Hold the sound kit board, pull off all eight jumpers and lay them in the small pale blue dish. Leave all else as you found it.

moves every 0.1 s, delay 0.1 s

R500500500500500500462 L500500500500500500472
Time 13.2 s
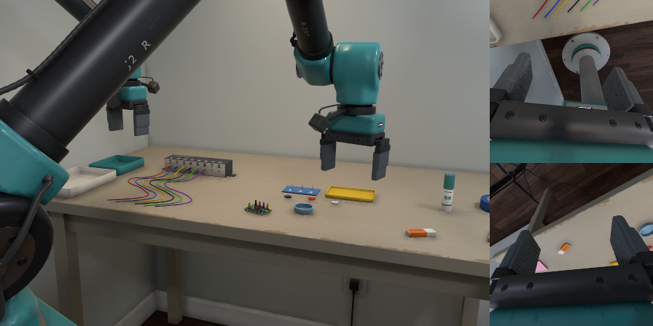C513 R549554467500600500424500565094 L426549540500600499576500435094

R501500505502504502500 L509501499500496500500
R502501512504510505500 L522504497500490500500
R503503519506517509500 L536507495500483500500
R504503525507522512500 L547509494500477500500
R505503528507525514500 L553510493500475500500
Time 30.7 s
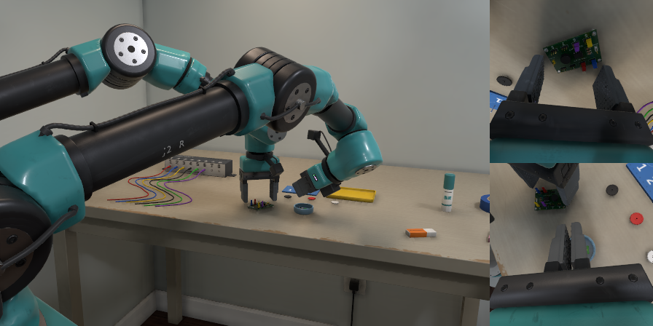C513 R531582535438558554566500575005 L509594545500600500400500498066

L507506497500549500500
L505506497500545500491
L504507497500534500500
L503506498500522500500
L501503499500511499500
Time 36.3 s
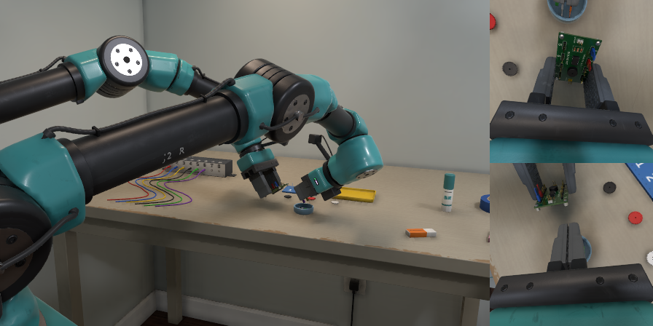C513 R532586536438557554566500575000 L517589544543582462434500425039

hold
hold
R500504500
R500507500
R500507500
R500504500500500500510
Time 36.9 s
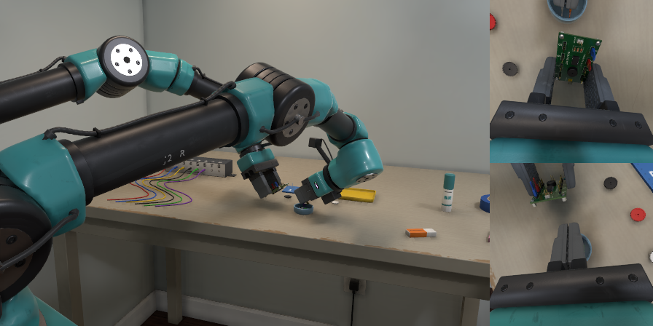C513 R533588536438558554566500575000 L517589544543582462434500425039

R500502500500500500507
hold
hold
R500499500
R500493500
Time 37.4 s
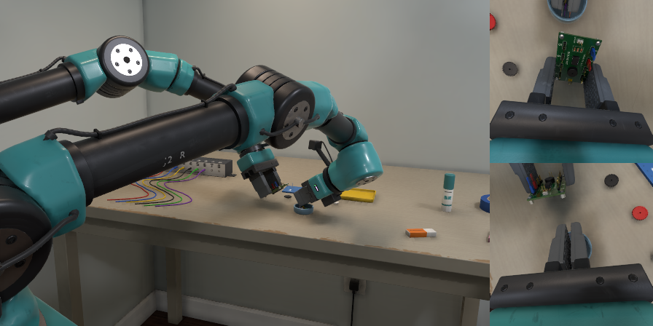C513 R533589536438558554566500575005 L517589544543582462434500425039

R498486500
R490477500
R480471501500500500507
R474468502
R473472502
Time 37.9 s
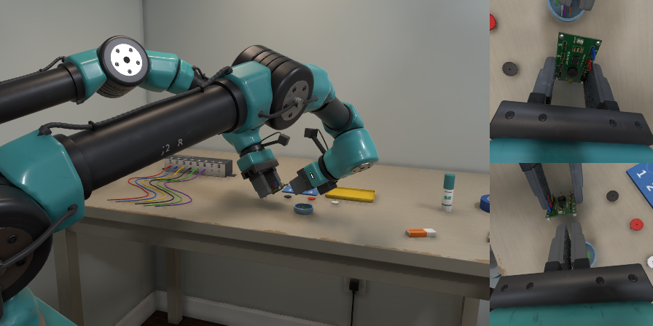C513 R527578536439557554566500575010 L517589544543582462434500425039

R476486506
R479501510
R483510512
R488513510
R492511507
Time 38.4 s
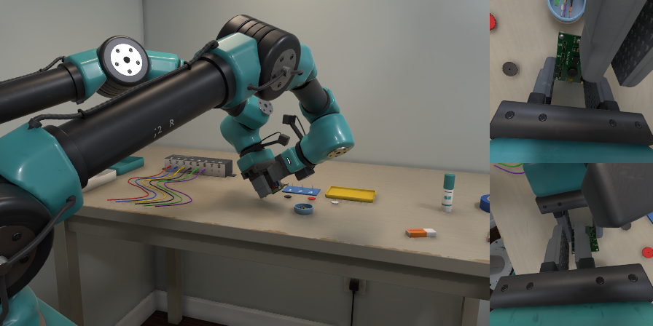C513 R515575540438558554566500575012 L517589544543582462434500425039

R494507505
R497503503
hold
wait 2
R500500500500500500488
hold
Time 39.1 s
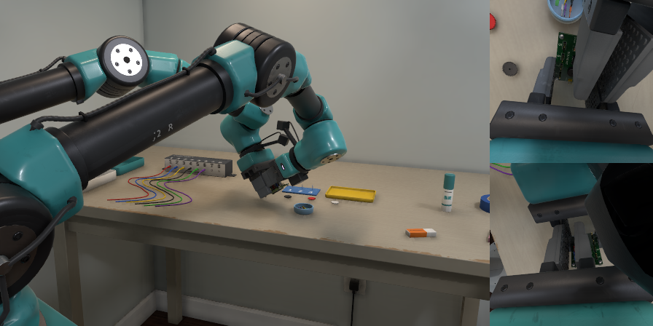C513 R513578542438558554566500575012 L517589544543582462434500425039

hold
hold
R500498500
R498496501
R497494502
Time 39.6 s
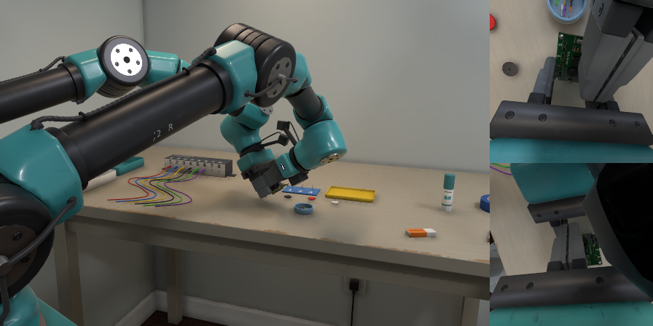C513 R513578542438558554566500575001 L517589544543582462434500425039

R497494503
R500494500
R505492495
R515492489
R527493484
